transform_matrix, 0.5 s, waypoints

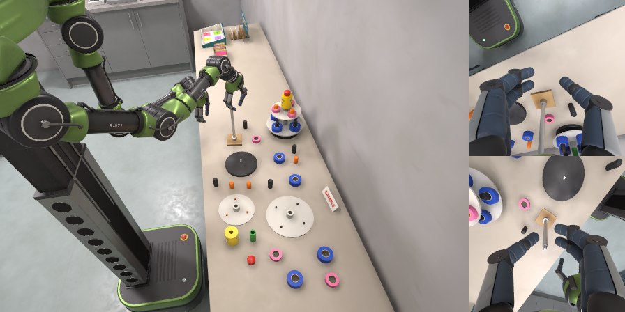R 571 285 272, 0 -1 -100, -85 -52 1, 24, tips 0 -21 146, 12 20 146, -12 20 146. L 409 410 132, 0 0 -100, 47 88 0, 40, tips 0 29 145, 12 -28 146, -12 -28 146. Base. Camera 486 -746 1044, 3 68 -73, 99 -13 -7
right matrix: 0.520 -0.854 -0.003 0.571 -0.854 -0.520 -0.006 0.285 0.003 0.006 -1.000 0.272; gripper: 0.024; thumb: 0.000 -0.021 0.146; index: 0.012 0.020 0.146; middle: -0.012 0.020 0.146
left matrix: -0.882 0.471 -0.003 0.409 0.472 0.882 -0.001 0.410 0.002 -0.003 -1.000 0.132; gripper: 0.040; thumb: 0.000 0.029 0.145; index: 0.012 -0.028 0.146; middle: -0.012 -0.028 0.146
base: 0.000 0.000 0.000

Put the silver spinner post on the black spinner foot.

right matrix: 0.652 -0.758 -0.004 0.552 -0.758 -0.652 0.001 0.339 -0.003 0.002 -1.000 0.262; index: 0.012 0.020 0.147; middle: -0.012 0.020 0.147
left matrix: -0.882 0.471 -0.001 0.408 0.471 0.882 -0.003 0.411 0.000 -0.003 -1.000 0.132; thumb: 0.000 0.030 0.145; index: 0.012 -0.028 0.147; middle: -0.012 -0.028 0.147
